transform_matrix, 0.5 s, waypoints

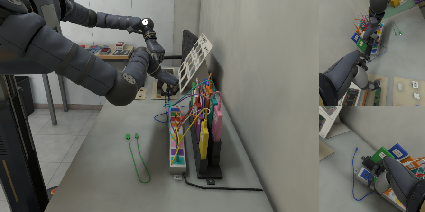R 519 123 837, 6 4 -100, 100 -1 6, 0, tips 17 37 107, 19 52 109, 7 46 62, -10 43 56, -22 42 51. L 457 327 910, -8 -12 -99, -44 89 -8, 44, tips 15 -6 121, 15 -87 121, 6 -43 74, -10 -40 66, -21 -39 59. Base. Camera 382 -842 1265, 9 90 -44, 100 -9 1
right matrix: 0.010 0.998 0.062 0.519 0.999 -0.012 0.038 0.123 0.038 0.062 -0.997 0.837; gripper: 0.000; thumb: 0.017 0.037 0.107; index: 0.019 0.052 0.109; middle: 0.007 0.046 0.062; ring: -0.010 0.043 0.056; little: -0.022 0.042 0.051
left matrix: -0.893 -0.444 -0.075 0.457 -0.433 0.893 -0.125 0.327 0.123 -0.079 -0.989 0.910; gripper: 0.044; thumb: 0.015 -0.006 0.121; index: 0.015 -0.087 0.121; middle: 0.006 -0.043 0.074; ring: -0.010 -0.040 0.066; little: -0.021 -0.039 0.059
base: 0.000 0.000 0.000

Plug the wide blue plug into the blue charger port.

right matrix: 0.091 0.996 0.026 0.548 0.993 -0.093 0.067 0.120 0.069 0.019 -0.997 0.817; thumb: 0.019 0.050 0.099; index: 0.022 0.040 0.100; middle: 0.007 0.045 0.063
left matrix: -0.905 -0.425 -0.007 0.445 -0.425 0.905 0.001 0.362 0.006 0.004 -1.000 0.915; thumb: 0.014 -0.007 0.120; middle: 0.006 -0.043 0.073; little: -0.022 -0.039 0.059
base: 0.000 0.000 0.001
